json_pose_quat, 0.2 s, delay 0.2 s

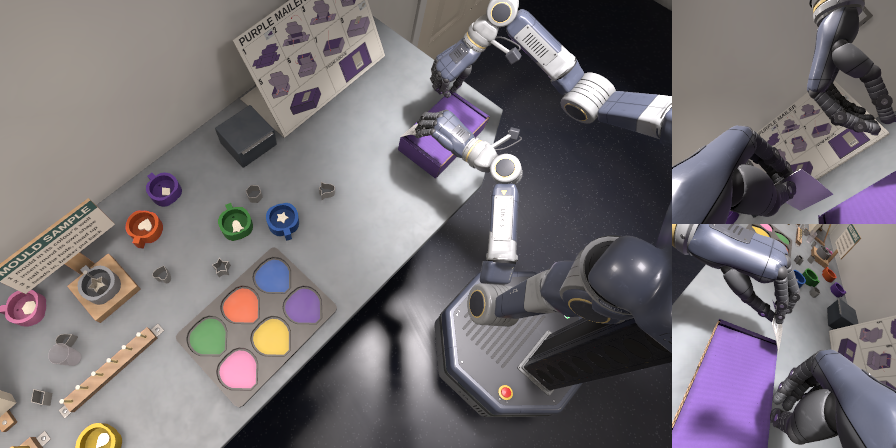R 604 -118 148, -3 -10 -99, 32 94 -10, 4, tips 15 38 124, 21 56 125, 4 57 126, -13 57 121, -28 59 109. L 573 15 154, 71 2 -71, -71 -2 -71, 0, tips 15 -42 124, 21 -52 125, 4 -54 125, -13 -49 120, -28 -50 109. Base. Camera 235 688 1183, 28 -29 -92, -71 -70 1
{"right": {"position": [0.604, -0.118, 0.148], "rotation": [0.008, -0.161, -0.986, 0.050], "gripper": 0.004, "thumb": [0.015, 0.038, 0.124], "index": [0.021, 0.056, 0.125], "middle": [0.004, 0.057, 0.126], "ring": [-0.013, 0.057, 0.121], "little": [-0.028, 0.059, 0.109]}, "left": {"position": [0.573, 0.015, 0.154], "rotation": [0.276, -0.662, 0.644, -0.266], "gripper": 0.000, "thumb": [0.015, -0.042, 0.124], "index": [0.021, -0.052, 0.125], "middle": [0.004, -0.054, 0.125], "ring": [-0.013, -0.049, 0.120], "little": [-0.028, -0.050, 0.109]}, "base": [0.000, 0.000, 0.000]}

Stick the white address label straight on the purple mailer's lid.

{"right": {"rotation": [0.007, -0.161, -0.986, 0.054], "middle": [0.004, 0.057, 0.125]}, "left": {"rotation": [0.275, -0.662, 0.644, -0.267], "thumb": [0.016, -0.052, 0.120], "index": [0.020, -0.043, 0.122], "middle": [0.005, -0.051, 0.123], "ring": [-0.013, -0.049, 0.121]}, "base": [-0.028, -0.077, -0.002]}
